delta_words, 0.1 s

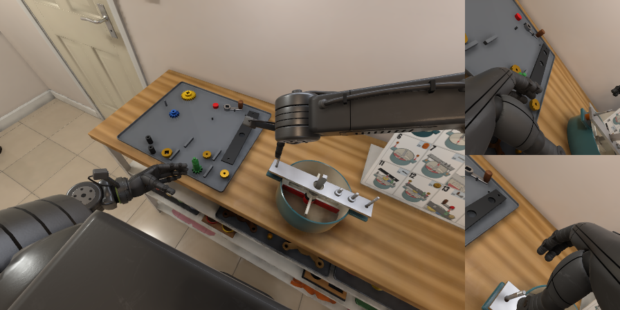R 125 401 325, -2 100 0, 41 1 91, 57, tips 13 5 105, 20 74 105, 6 74 105, -9 34 56, -18 33 50. L -140 461 261, 99 3 -12, -10 -36 -93, 81, tips 13 10 103, 18 -89 104, 3 -90 105, -11 -90 102, -24 -88 86. Base. Camera 587, 0 81 59, 100 0 0

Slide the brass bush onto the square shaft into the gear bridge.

R right 0 tipaway 0 open 1t500500500i500500500m500500500r500500500l500500500 L right 0 tipaway 0 B515551531
